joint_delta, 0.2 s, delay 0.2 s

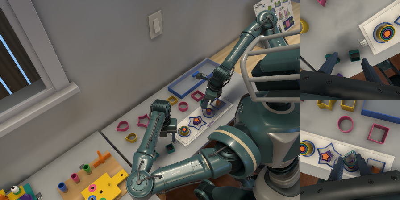R joints 126 22 -115 128 -85 57 74, 351 -27 79, 26 14 -96, 47 -88 0, 35. L joints 85 69 -74 130 96 -99 15, 338 261 76, 0 -1 -100, -72 -69 1, 65. Torso joints 263. Base. Camera -140 649 963, 57 -40 -71, -66 -75 -10

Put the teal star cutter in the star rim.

R510514493560477483502496 L466608499465473525386500 B500500500
